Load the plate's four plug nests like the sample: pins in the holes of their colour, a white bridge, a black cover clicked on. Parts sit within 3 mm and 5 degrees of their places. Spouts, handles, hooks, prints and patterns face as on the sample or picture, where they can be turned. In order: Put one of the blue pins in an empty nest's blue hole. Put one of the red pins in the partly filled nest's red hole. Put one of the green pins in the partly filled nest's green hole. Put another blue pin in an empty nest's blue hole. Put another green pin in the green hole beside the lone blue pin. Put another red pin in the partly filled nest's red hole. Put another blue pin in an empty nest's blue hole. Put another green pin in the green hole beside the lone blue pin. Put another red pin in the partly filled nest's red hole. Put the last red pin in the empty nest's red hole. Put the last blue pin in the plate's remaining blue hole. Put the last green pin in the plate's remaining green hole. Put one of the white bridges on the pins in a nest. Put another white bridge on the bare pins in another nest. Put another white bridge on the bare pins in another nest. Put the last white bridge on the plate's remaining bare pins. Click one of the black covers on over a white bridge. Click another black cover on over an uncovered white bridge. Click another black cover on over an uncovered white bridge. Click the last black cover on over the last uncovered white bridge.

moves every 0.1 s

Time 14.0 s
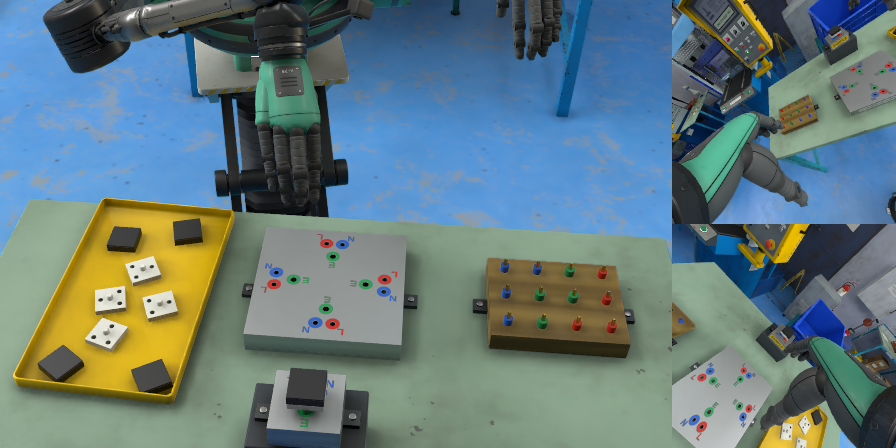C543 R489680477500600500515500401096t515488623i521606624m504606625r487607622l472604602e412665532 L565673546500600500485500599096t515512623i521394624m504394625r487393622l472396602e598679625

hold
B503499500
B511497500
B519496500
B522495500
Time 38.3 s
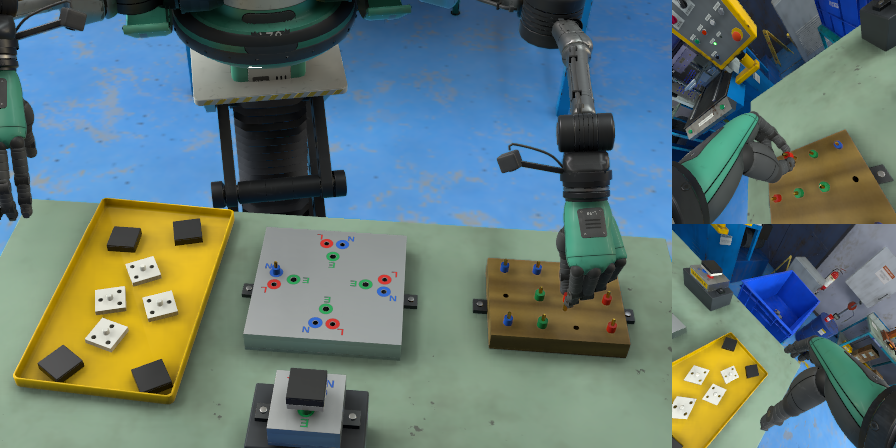C543 R402680470500600499515500401096t515488623i521606624m504606625r487607622l472604602e354674554 L581724463500600500492500600000t515465624i516443625m507456566r491460558l479460553e585678571

L449490510500518500500
L445497511500519500500
L444498510500519501500m500499498r499499499l500499499
L443500510500520501500e497499496
L443500511500520501500
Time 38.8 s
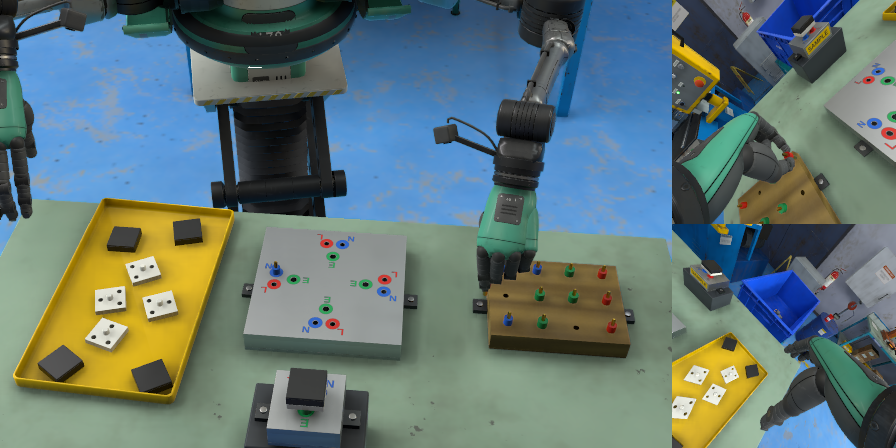C543 R402680470500600500515500401096t515488623i521606624m504606625r487607622l472604602e354674554 L552723468500600500526500597001t515465624i516443625m507455563r490458557l478458551e584678571

L444499511501520500500r500499499
L444499511501520500500
L444499510500520501500
L444500510500519501500e487501484
L444500510500519501500e485500483
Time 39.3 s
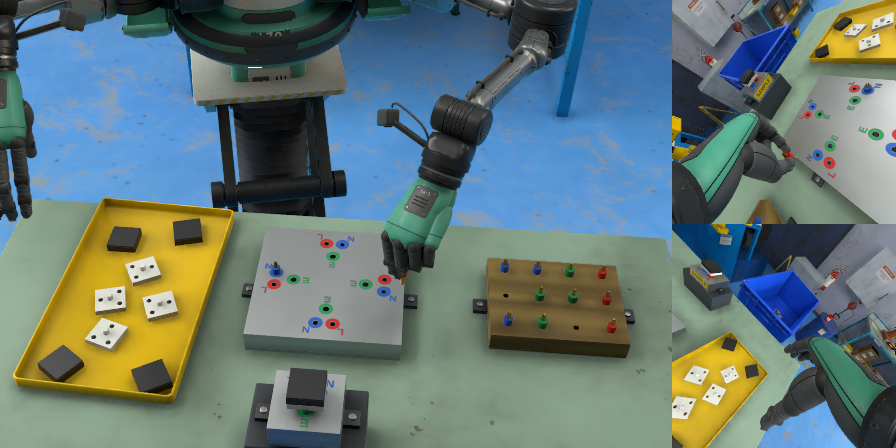C543 R402680470500600500515500401096t515488623i521606624m504606625r487607622l472604602e354674554 L523723472500600501557499582001t515465624i516443625m507455563r490457556l478458551e579679564

L444499511500520501500e482500481
L444499511500520501500
L444500510500519500500
L445500510500519500500
L446501510500519500500
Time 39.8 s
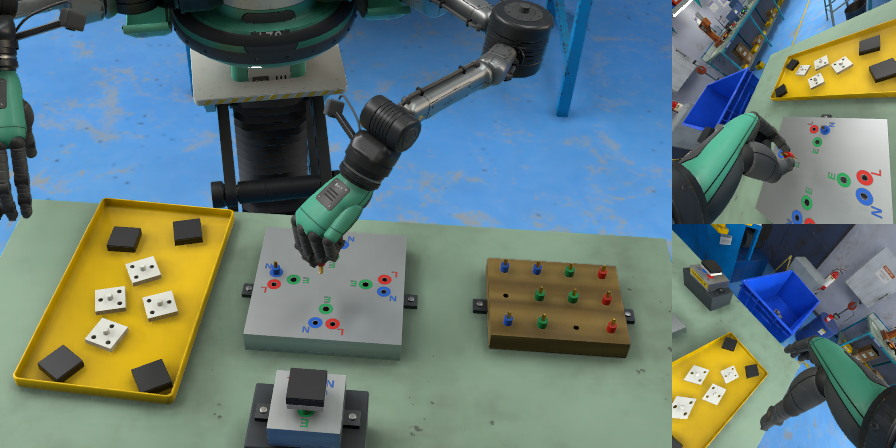C543 R402680470500600500515500401096t515488623i521606624m504606625r487607622l472604602e354674554 L494723477501600500582499557001t515465624i516443625m507455563r490457556l478458551e568680554

L452505509500517501500e474503482
L459509508500514501500
L475512505500509501500
L488512503
L497509501500501500500
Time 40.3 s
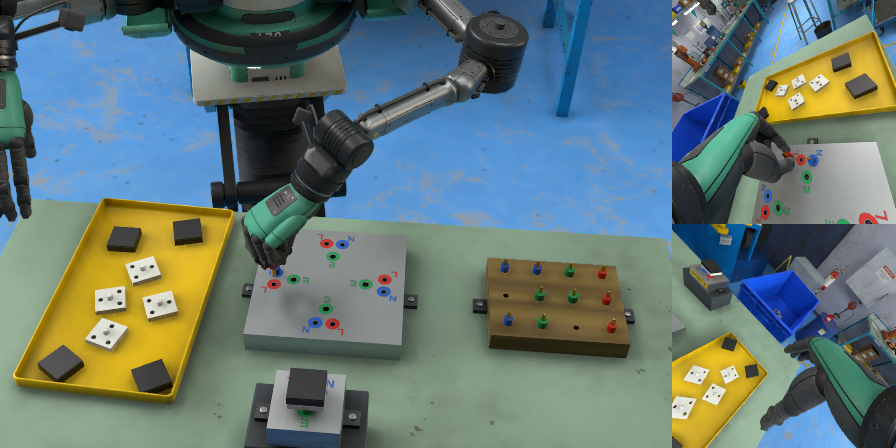C543 R401680470500600499515500401096t515488623i521606624m504606625r487607622l472604602e354674554 L479728479500600501591500542001t515465624i516443625m507455563r490457556l478458551e559683547

hold
hold
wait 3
L501501500
L501503500
L501505500
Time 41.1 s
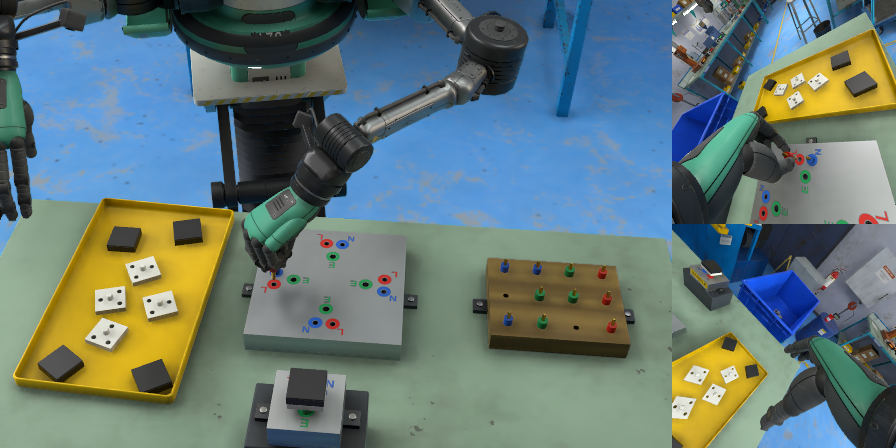C543 R402680470500600499515500401096t515488623i521606624m504606625r487607622l472604602e354674554 L480730479500600501591500542001t515465624i516443625m507455563r490457556l478458551e559684547

L500506501
L500506501
L500506501
L500505500
L500505500
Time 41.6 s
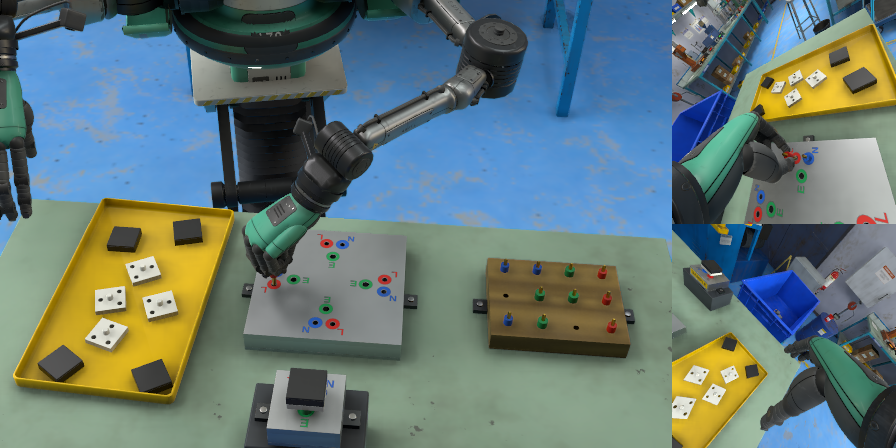C543 R402680470500600499515500401096t515488623i521606624m504606625r487607622l472604602e354674554 L480733479500600501591499542001t515465624i516443625m507455563r490457556l478458551e559685548

L500505500
L500506500
L500506500
L499506501
L500505501
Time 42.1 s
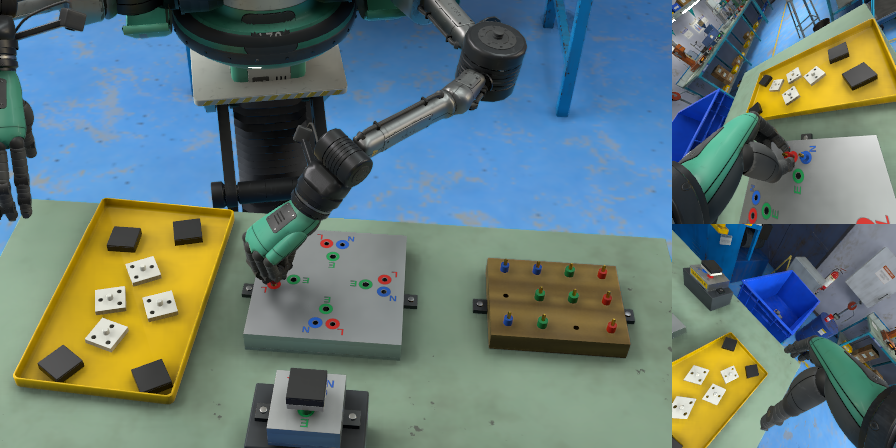C543 R402680470500600499515500401096t515488623i521606624m504606625r487607622l472604602e354674554 L480736479500600501591499542001t515465624i516443625m507455563r490457556l478458551e558687548

L500505500
L500503500
hold
hold
Lt502489497i502510497
Lt501495499i501505499
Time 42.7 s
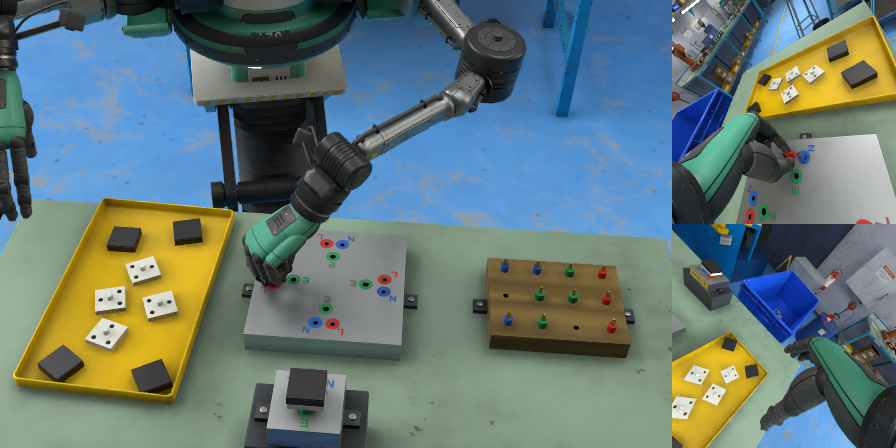C543 R402680470500600499515500401096t515488623i521606624m504606625r487607622l472604602e354674554 L479737479500600501591499542001t515465624i516443625m507455563r490457556l478458551e558688548

L500498500t500501500i499500500
Li500499500
L500497500t500502500
L500492500t500502500i500498500
L501486500t500503500i499497500
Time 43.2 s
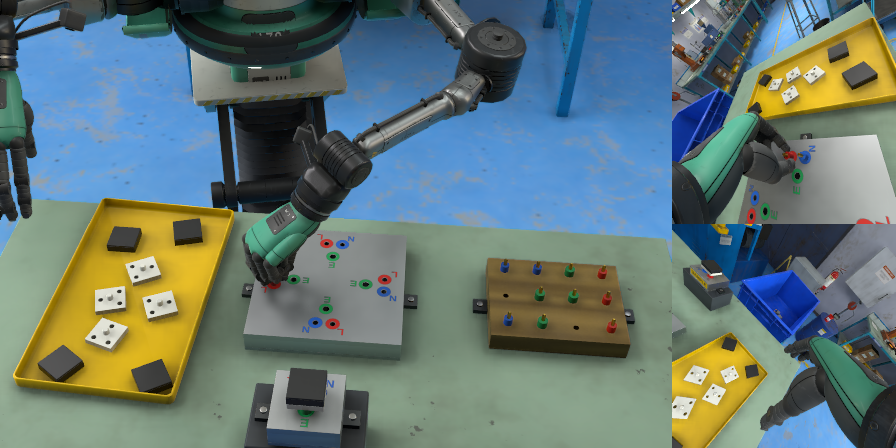C543 R402680470500600500515500401096t515488623i521606624m504606625r487607622l472604602e354674554 L480736479500600501591499542005t515468625i516441626m507455563r490457556l478458551e558687548

L507477500500498500500t500505500i499493500m500500502r500502503l500500502
L516472500500494500500m500501507r500502506l501502505e513484506
L531476499500488500500m500501505r500502506l500501503e523484513
L544485498500483500500m500502505r500500503l501502505e530488519
L551493498500481500500m500502504r500500502l500501504
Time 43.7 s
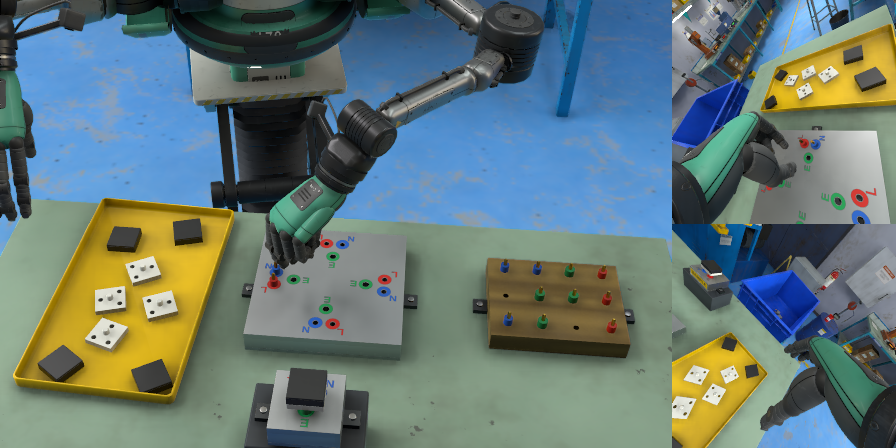C543 R401680470500600499515500401096t515488623i521606624m504606625r487607622l472604602e354674554 L491725479500600500583500555012t515473625i515434626m507457568r490460562l478460555e567681552

L551497497500480500500r500500502
L551499497500480500500m500500502r500500502
L551500497500480499500m500499502r500500502
L551500497500480499500r500500502l501500501e521495523
L551500497500480499500r500500502e519494523
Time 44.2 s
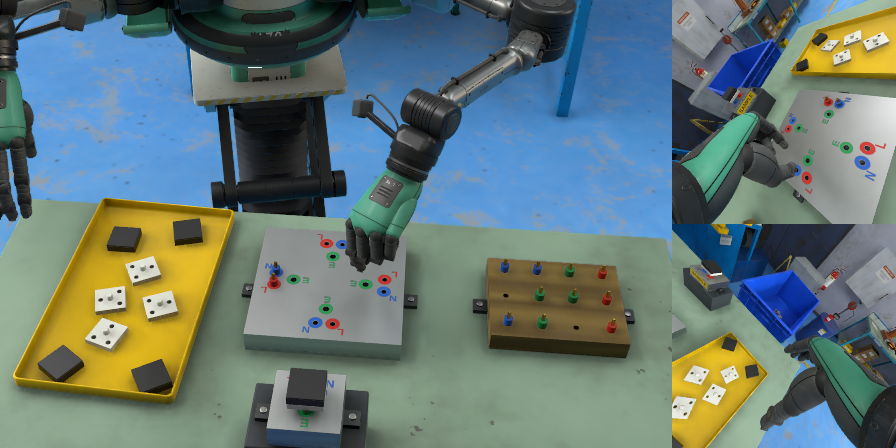C543 R402680470500600499515500401096t515488623i521606624m504606625r487607622l472604602e354674554 L517724478500600500559500581012t515473625i515434626m507458573r490460565l478461559e580680565

L551500497500481500500m499499501e517496522
L551500497500481500500m499499501e515498521
L551500497500480500500e512498518
L550499497500480499500
L551500497500480499500
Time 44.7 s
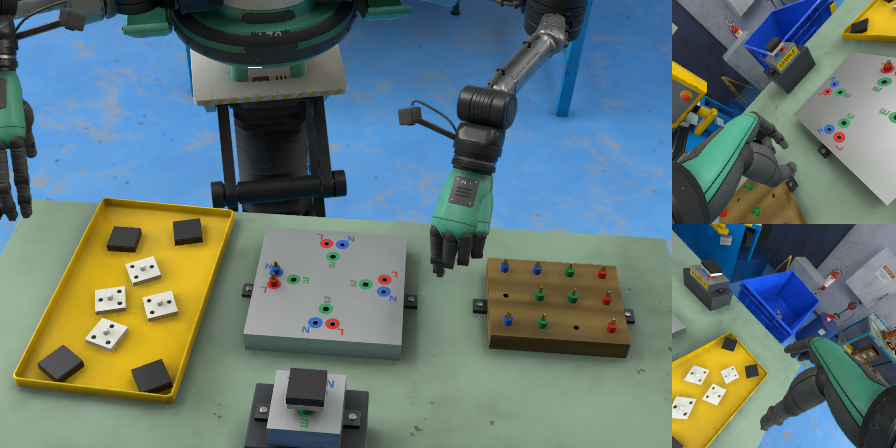C543 R402680470500600499515499401096t515488623i521606624m504606625r487607622l472604602e354674554 L543724477500600500528500596013t515473625i515434626m506457574r490460566l479461560e587678575

L551500498500480499500
L551500497500480500500
L550501497500481500500
L547507497500482500500
L542514498500484499500e503500506
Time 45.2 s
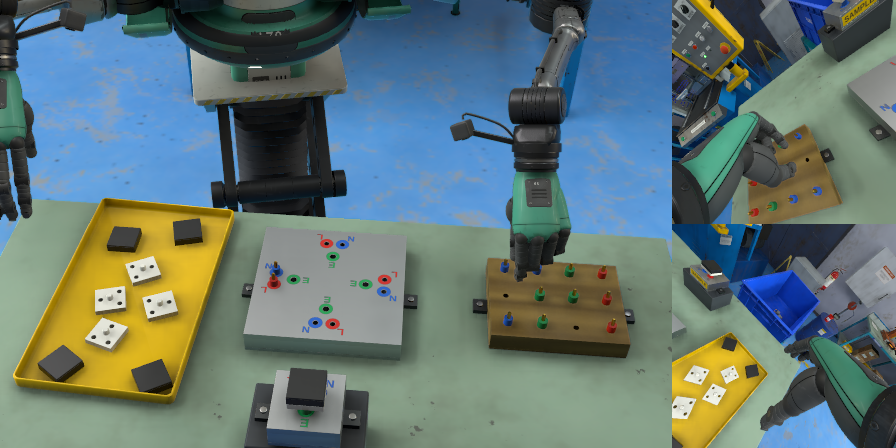C543 R402680470500600499515500401096t515488623i521606624m504606625r487607622l472604602e354674554 L569725476499600500494500600013t515473625i515434626m506457574r490460566l479461560e591679582

L528521499500489499500
L514524499500494500500
L504523500
L500518500
L499510500
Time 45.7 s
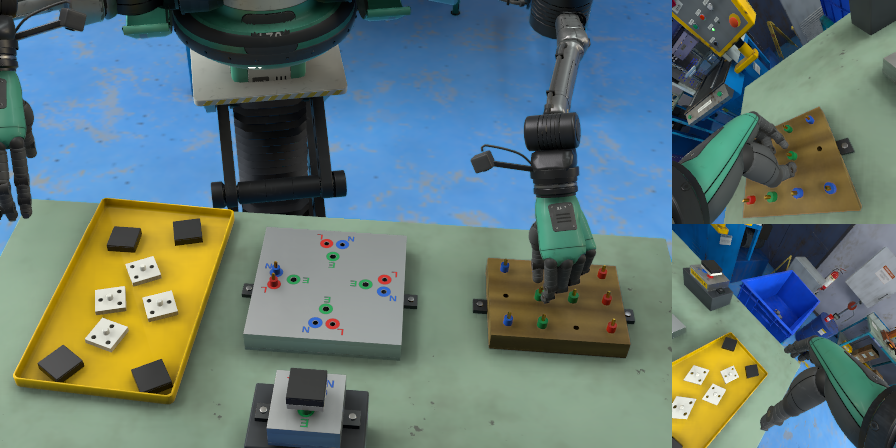C543 R402680470500600499515500401096t515488623i521606624m504606625r487607622l472604602e354674554 L577736476500600500483499599013t515473625i515434626m506457574r490460566l479461560e591681582

hold
hold
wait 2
L500501500
L499502499t500496500i500505500
Lt500494500i500507500
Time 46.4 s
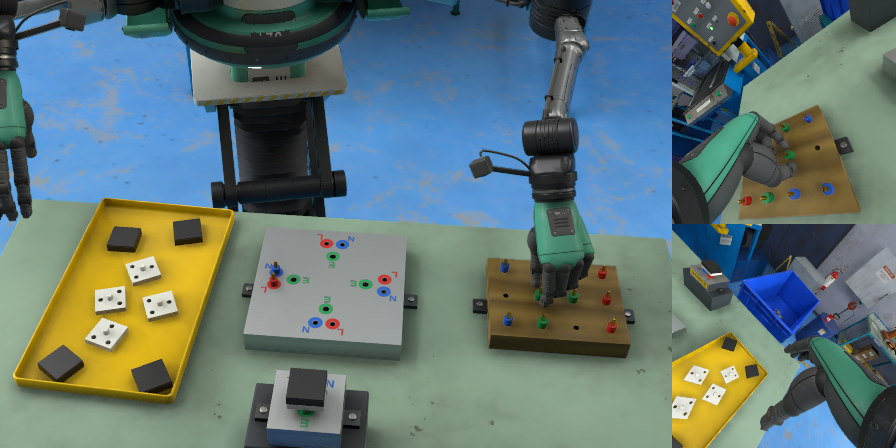C543 R402680470500600499515500401096t515488623i521606624m504606625r487607622l472604602e354674554 L577738476500600500483500599012t515472625i515435626m506457574r490460566l479461560e591681582

Li500507500
Lt500495500i501507500
Lt500495500i501507500
Lt501497499i501504499
Lt501493498i501508497m500500499r500500499l500500499
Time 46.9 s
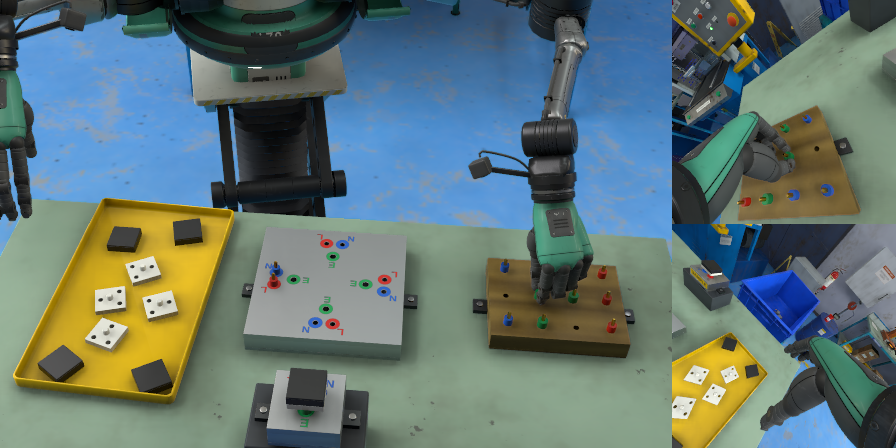C543 R402680470500600499515500401096t515488623i521606624m504606625r487607622l472604602e354674554 L577738476500600500483500599003t515467625i516442627m506457574r490460566l479461560e591681582

Lt502489496i502511495m501500497r500500497l500500497
L500499500t501488496i502512495
L500494500t501486496i502513496m500500497r500500497
L500487500t501487496i502513496m500500497r500500497l501499497
L500480501m500500497
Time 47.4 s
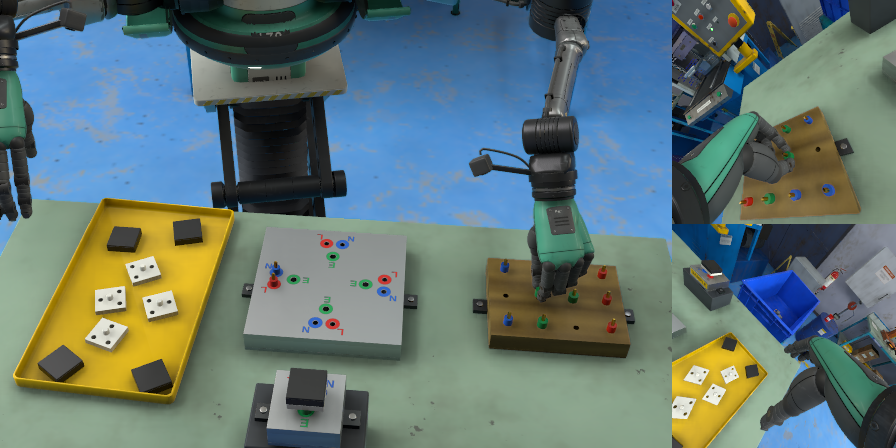C543 R402680470500600499515500401096t515488623i521606624m504606625r487607622l472604602e354674554 L577736476500600500483500599002t515466624i516443626m506456570r490460562l479461556e591681582

L499476501m500500497r500500497
L495473501m500500497r500500497l500500498
L486472501
L470477503501501500500m500500497r500499497l500500498
L455485504e495492490
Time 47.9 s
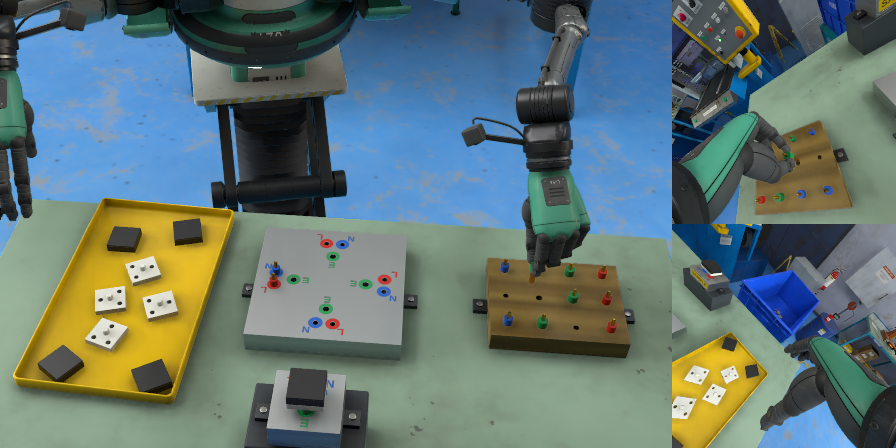C543 R402680470500600499515500401096t515488623i521606624m504606625r487607622l472604602e354674554 L571723476500600501484499599002t515466624i516443626m507456566r490460558l479460553e590678581

L447492505500501499500e493493486
L445496505500502499500t502488496m500499498r499499499l500499499e492495485
L445500506500502500500e490499482
L445499505e488499480
L445500505500501501500r500498499l500499499e486499478
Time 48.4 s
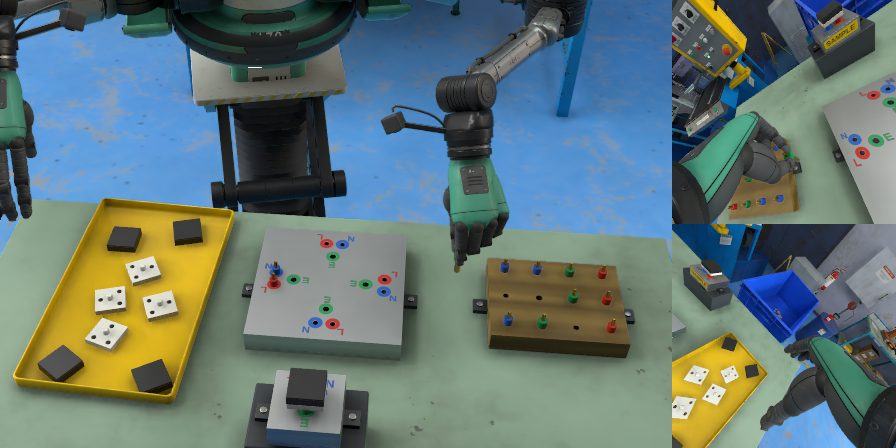C543 R402680470500600500515500401096t515488623i521606624m504606625r487607622l472604602e354674554 L543721478500600501486499599002t515466624i516443626m507455563r490458556l478459552e586676573

L444499505500502500500e483498476
L444500506500502500500e481498475
L444499506500502500500e479497475
L445500506500502501500e476498474
L445499505e473498474
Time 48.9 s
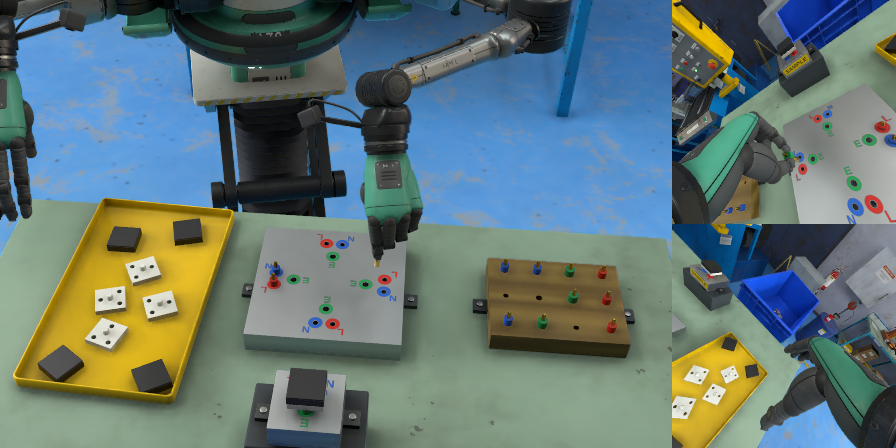C543 R402680470500600499515500401096t515488623i521606624m504606625r487607622l472604602e354674553 L514721480500600501490499599002t515466624i516443626m507455563r490457556l478458551e576675560

L446501505500502500500e470499474
L448502505e469500476
L454508505500501500500e472503480
L462513504500501501500e475505484
L477516502
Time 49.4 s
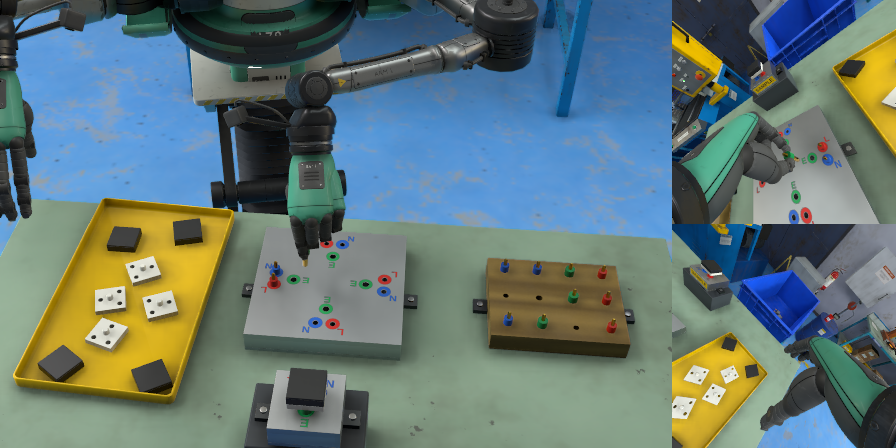C543 R401680470500600499515500401096t515488623i521606624m504606625r487607622l472604602e354674554 L489724482500600501492499600002t515466624i516443626m507455563r490457556l478458551e561675549

L490514501
L499509501
L501503500
hold
L500500500
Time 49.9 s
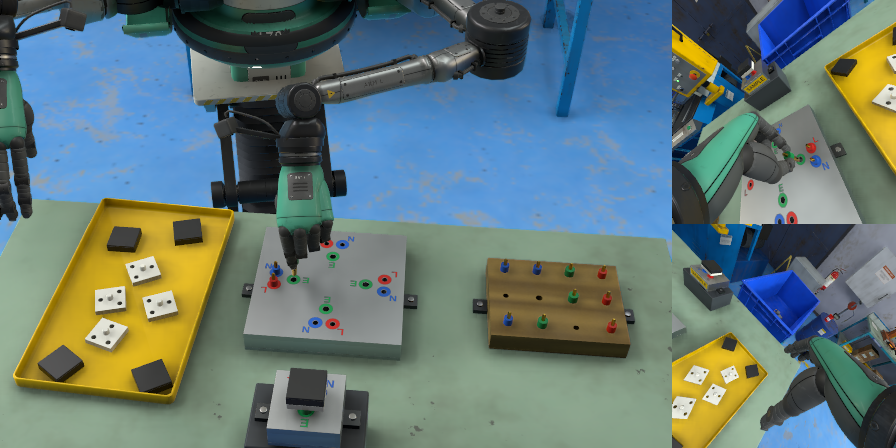C543 R402680470500600499515500401096t515488623i521606624m504606625r487607622l472604602e354674554 L487729482500600501492499600002t515466624i516443626m507455563r490457556l478458551e560677548

hold
Lt503488497
hold
hold
L500500500499500500500
L499502499498500499500
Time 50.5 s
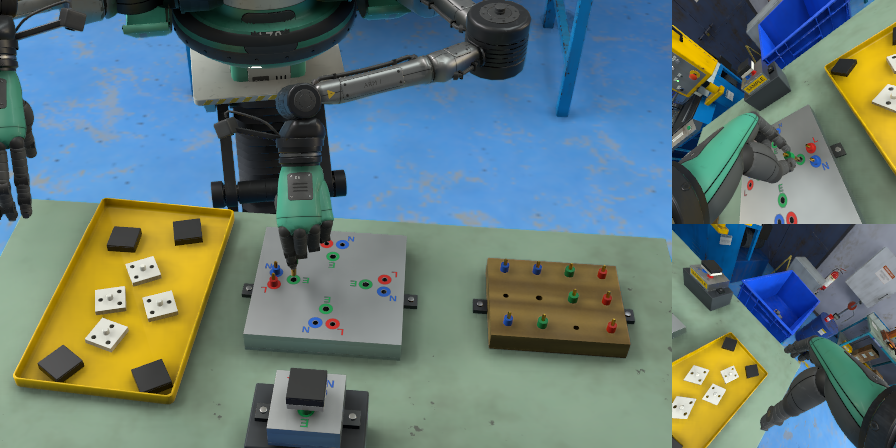C543 R402680470500600499515500401096t515488623i521606624m504606625r487607622l472604602e354674554 L487729482500600501492499600002t516467625i516443626m507455563r490457556l478458551e560677548

L499504499498500499500
L499505500
L500506500
L500506501
L500506501
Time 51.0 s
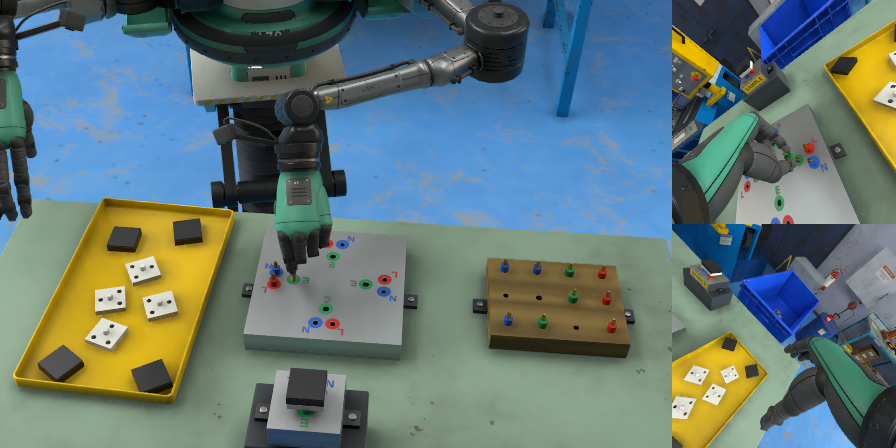C543 R402680470500600499515500401096t515488623i521606624m504606625r487607622l472604602e354674554 L487731482501600499492501600002t516467625i516443626m507455563r490457556l478458551e559679548

L500505500
L500506500
L500505500
L500505501
L500505500
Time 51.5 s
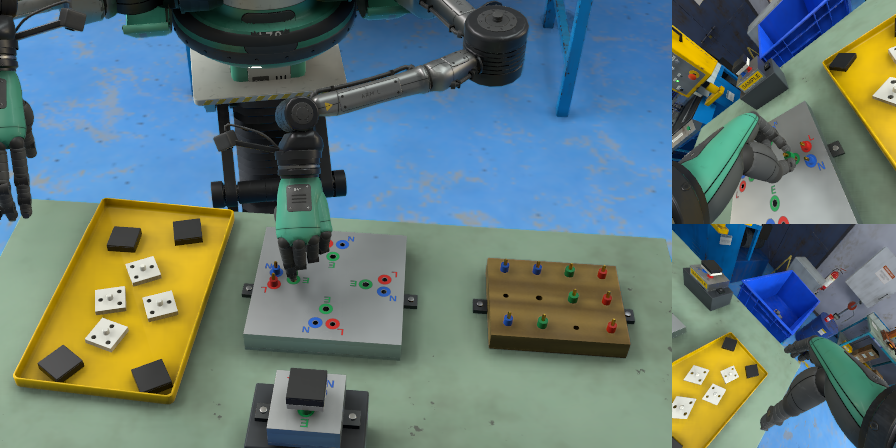C543 R402680470500600499515500401096t515488623i521606624m504606625r487607622l472604602e354674554 L487734482501600499492501600003t516467625i516443626m507455563r490457556l478458551e559680548

L499506500
L499506500
L500505501
L500503501
hold
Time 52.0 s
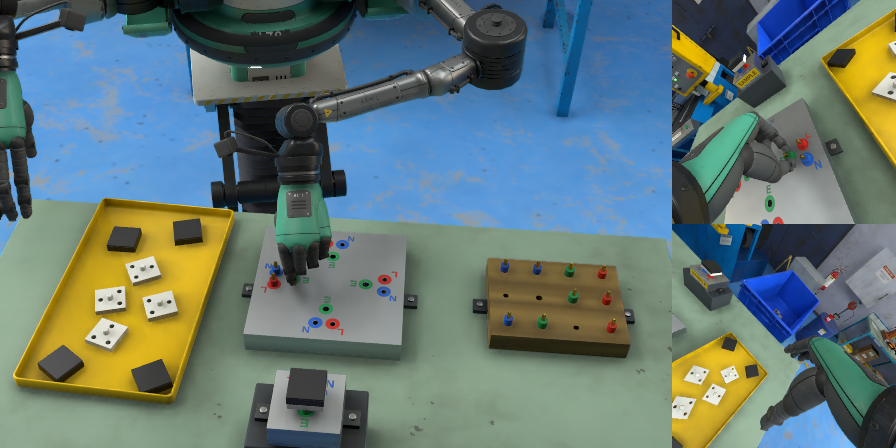C543 R402680470500600499515500401096t515488623i521606624m504606625r487607622l472604602e354674554 L487737482501600499492501600003t516467625i516443626m507455563r490457556l478458551e559682548

L500500500
hold
Lt501491498i501509497
L500499500t500497499i500503499
L500498500t500501500i500499500
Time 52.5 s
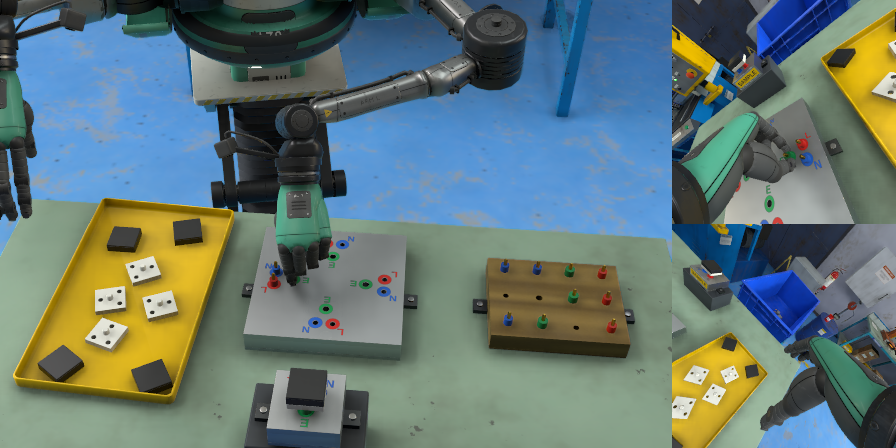C543 R402680470500600499515500401096t515488623i521606624m504606625r487607622l472604602e354674554 L487737482501600499492501600003t516467625i516443626m507455563r490457556l478458551e559682548

Lt500501500i500499500
L500497500t500502500i500498500
L500492500t500502500i500498500
L502485501t500506499i499492499m500500502r500501502l500501501e503491501
L507477501t500504499i499493499m500502504r500502504l500502504e507487503
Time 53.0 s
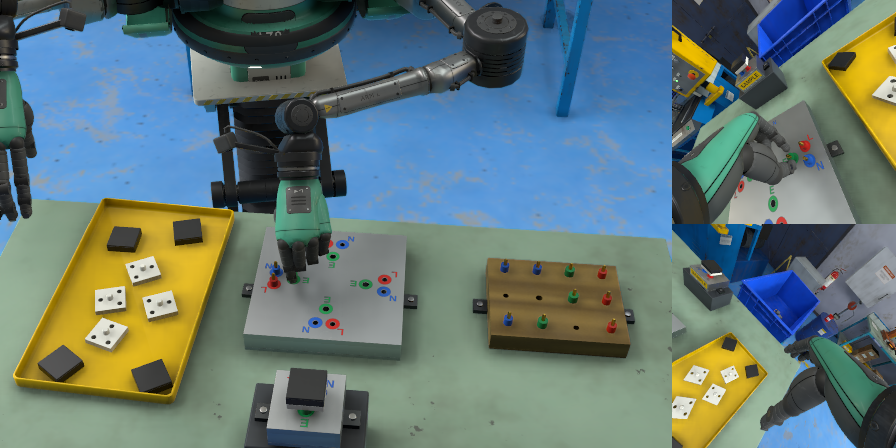C543 R402680470500600500515500401096t515488623i521606624m504606625r487607622l472604602e354674554 L487734482501600499492501600008t516471625i516439626m507455563r490457556l478458551e559680548

L516473502501499501500t500502500m500501507r500504505l501503504e513486507
L531476502502499501500i500499500m500500504r500502506l501501505
L546484503502499500500m500500502r500500504
L554493504501499500500i500501500m500500502r500499503l500500503
L556497505500498500500r500500502e535499531
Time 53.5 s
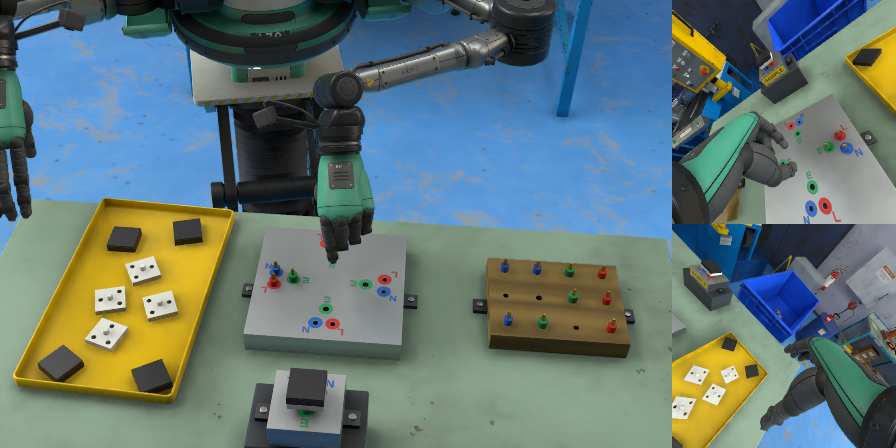C543 R402680470500600499515500401096t515488623i521606624m504606625r487607622l472604602e354674553 L504724483500600501491499600012t516473625i515434625m507457569r490459563l479460557e572676556

L556500505m500500502r500500502l500500502e533499533
L555500505500498499500m500500502r500500502e530499534
L555501505m500500502l501500501e526501534
L555499504500498500500m500500502
L556500504501498500500m499500502
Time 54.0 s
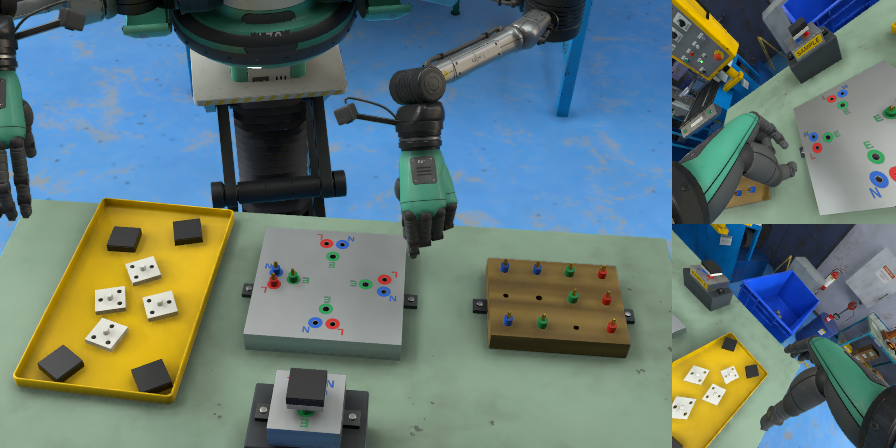C543 R402680470500600499515499401096t515488623i521606624m504606625r487607622l472604602e354674554 L532724486500600500487500599012t516473625i515434625m507457572r490459566l479461559e587676574

L556500504501498500500m499500502
L555501504500498500500
L552503504500498500500
L547509504
L538515503500499499500
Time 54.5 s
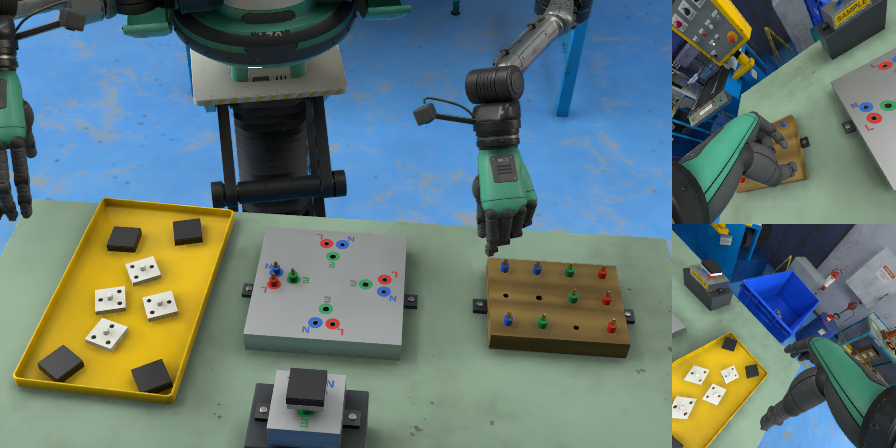C543 R402680470500600499515500401096t515488623i521606624m504606625r487607622l472604602e354674554 L559726489499600501484499599012t516473625i515434625m506457574r490459566l479461559e594678589

L523522502
L510524501e501503504
L503522500e500501500
L501515500
L499508500
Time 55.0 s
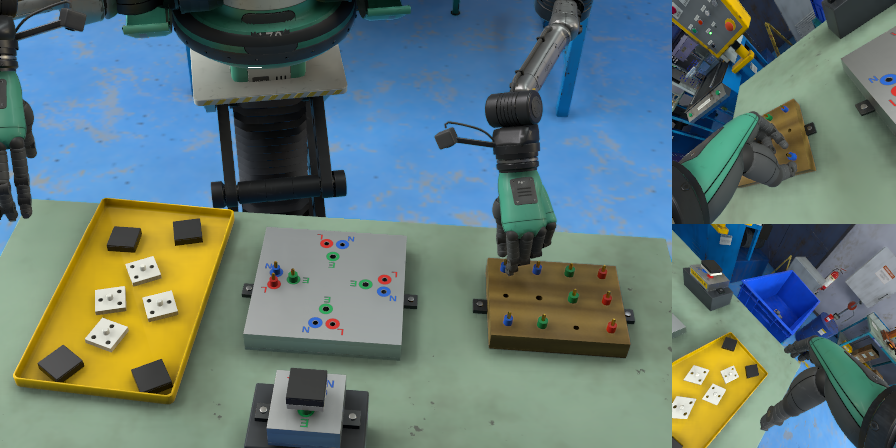C543 R402681470500600500515500401096t515488623i521606624m504606625r487607622l472604602e354674554 L566737490500600501484499599012t516473625i515434625m506457574r490459566l479461559e594680591

hold
L500500500
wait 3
L500501501
L499502501t500496500i500503500
Lt499494500i500505500
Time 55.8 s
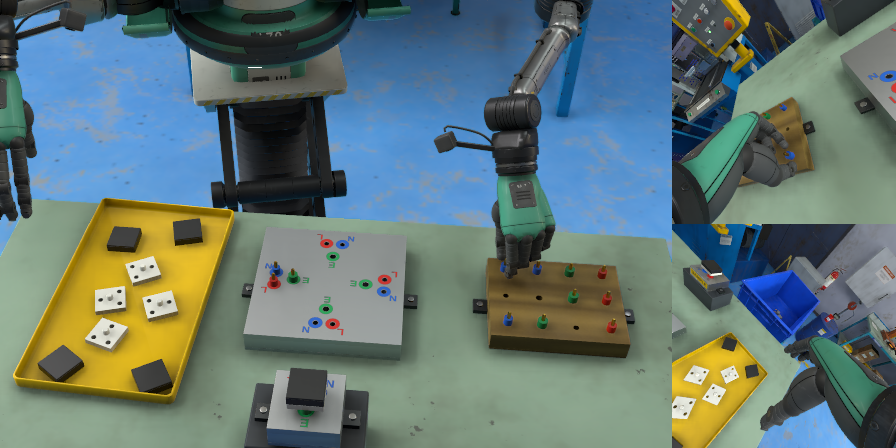C543 R402680470500600499515500401096t515488623i521606624m504606625r487607622l472604602e354674554 L566738490500600500483500599011t516472625i515435625m506457574r490459566l479461559e594680592

Lt499494500i500505500
Lt499494500i500505500
Lt500494500i500505500
Lt500494500i500505500
Lt501497499i501503499
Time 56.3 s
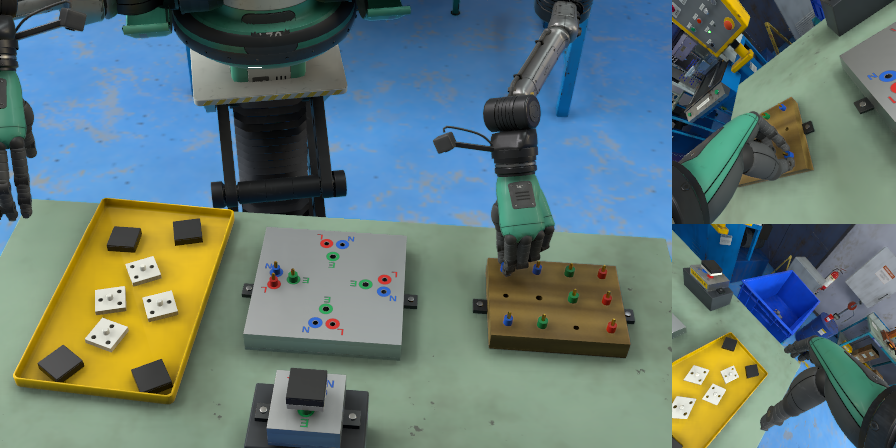C543 R402680470500600499515500401096t515488623i521606624m504606625r487607622l472604602e354674554 L566738490500600500484500599001t515465625i515441626m506457574r490459566l479461559e594680591

Lt501493497i501507497m500500499r500500499l500500499
Lt501489496i502511496m501500497r500500497l500500497
Lt501488496i502511496
L500499500t501488496i502511496m500500497r500500497
L500494500m500500497r500500497l501499498
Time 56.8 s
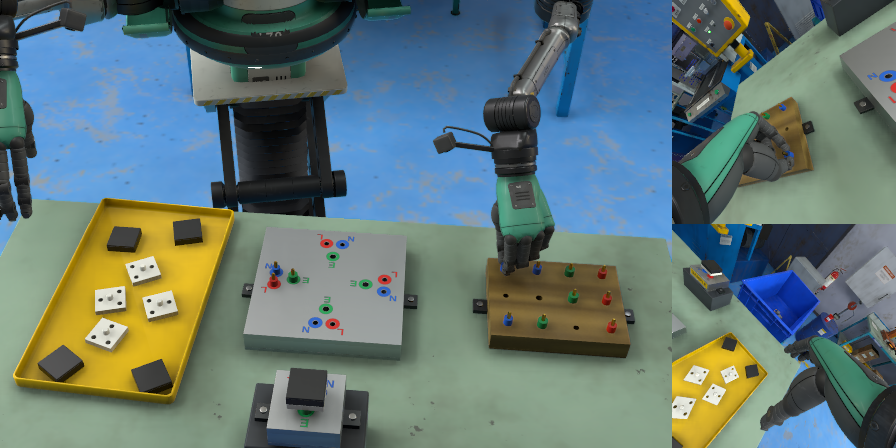C543 R402680470500600499515500401096t515488623i521606624m504606625r487607622l472604602e354674554 L566738490500600500484500599000t515464624i516442625m507457571r490460563l479461556e594680591

L500487500m500500497l501499498
L500480501m500500497r500500497l501499498
L498476501m500500497r500500497l500500498
L487473504501498500500
L472473506501497500500m500500497r500499497l500500498
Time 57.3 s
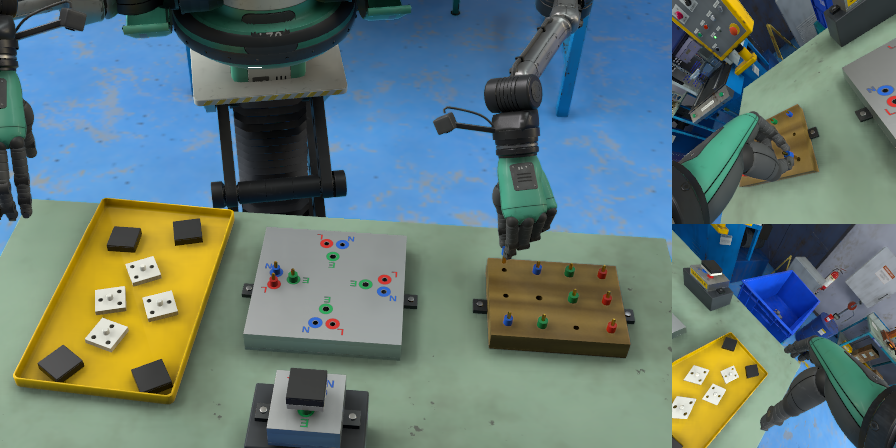C543 R402680470500600499515500401096t515488623i521606624m504606625r487607622l472604602e354674554 L564728490500600501483499598000t515463624i516442625m507456567r490460559l479460553e594678591

L457481509500497500500
L449490510500496500500
L445497511500495500500t502489496m500499498r499499499l500499499e491495476
L444499512500495500500
L444499512500496500500
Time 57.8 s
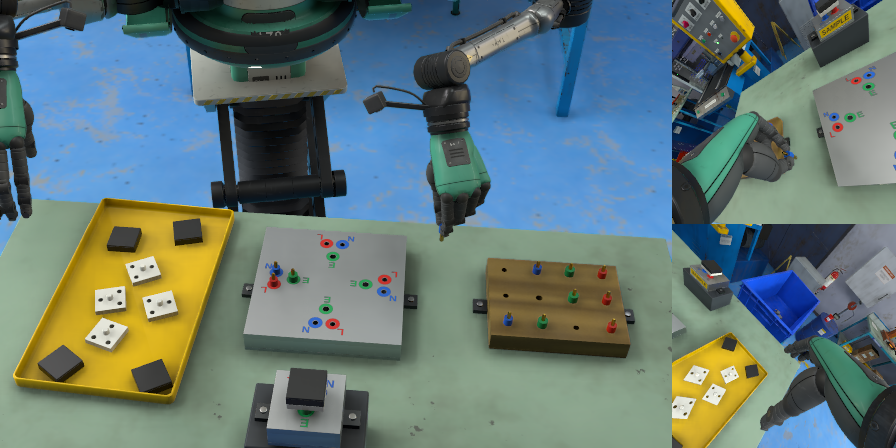C543 R402680470500600499515500401096t515488623i521606624m504606625r487607622l472604602e354674554 L538723495500600501475499597000t515464624i516442625m507456564r490458556l478459551e590676581

L444500512500496500500
L445500511500496500500e477497463
L447502511500496500500e473496463
L452508510500496501500e473500467
L461513508500497501500
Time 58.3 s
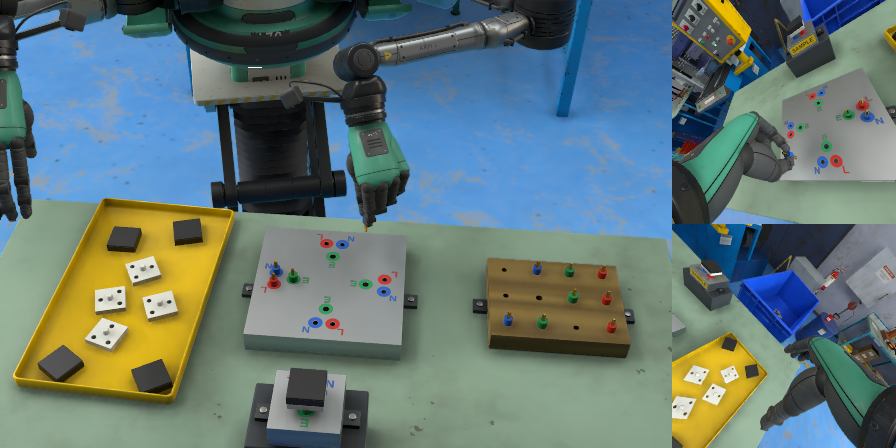C543 R402680470500600499515499401096t515488623i521606624m504606625r487607622l472604602e354674554 L511724500500600501468499595000t515464624i516442625m507455563r490458556l478459551e578675563

L476517505
L490514503
L498509501
hold
L500501500
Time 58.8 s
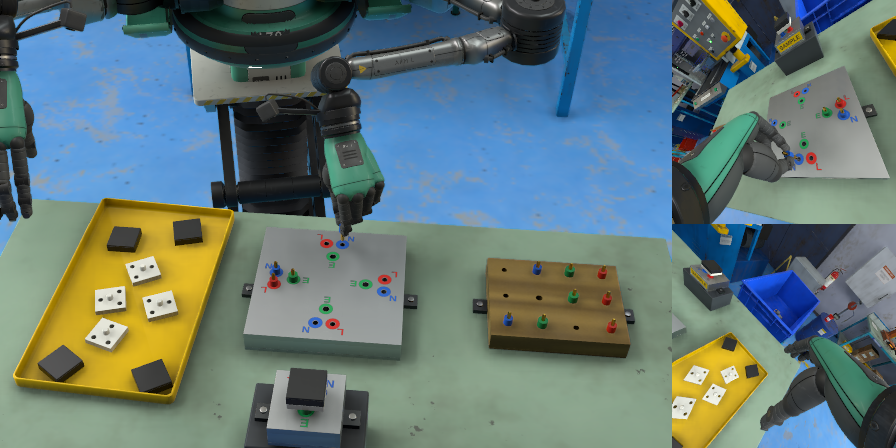C543 R402680470500600499515500401096t515488623i521606624m504606625r487607622l472604602e354674554 L504730501500600501467499594000t515464624i516442625m507455563r490458556l478459551e574678559

L500500500500499500500
L500500500
hold
hold
L500501501
L500503501499500498500
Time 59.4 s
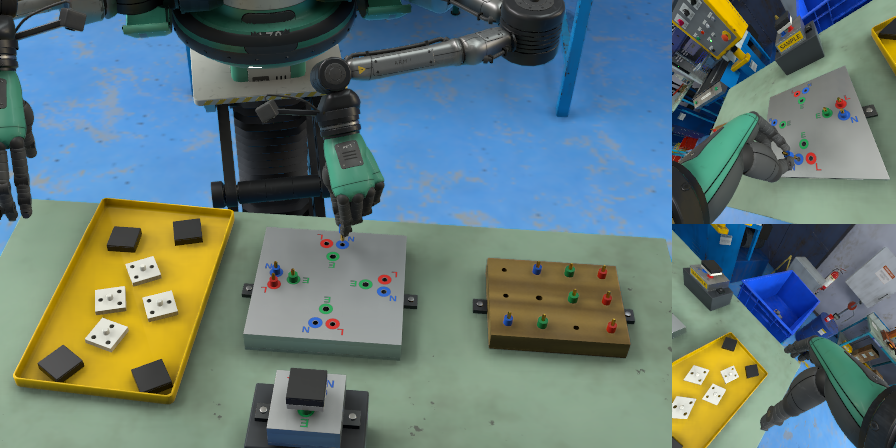C543 R402680470500600499515500401096t515488623i521606624m504606625r487607622l472604602e354674554 L504730501500600501466499594000t515464624i516442625m507455563r490458556l478459551e574678558

L499505501
L499506500
L500506500
L500506500
L500505501
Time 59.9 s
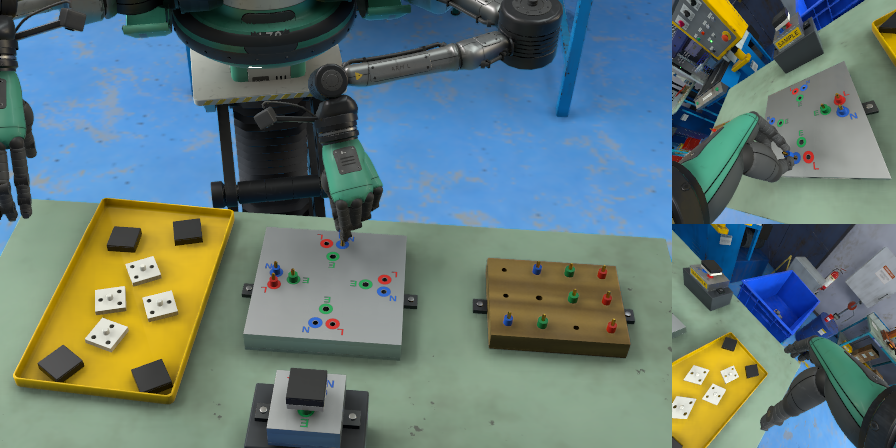C543 R402680470500600499515500401096t515488623i521606624m504606625r487607622l472604602e354674554 L504733501502600500466500594000t515464624i516442625m507455563r490458556l478459551e573679558

L500505501
L500506501
L500506500
L499506500
L499505500
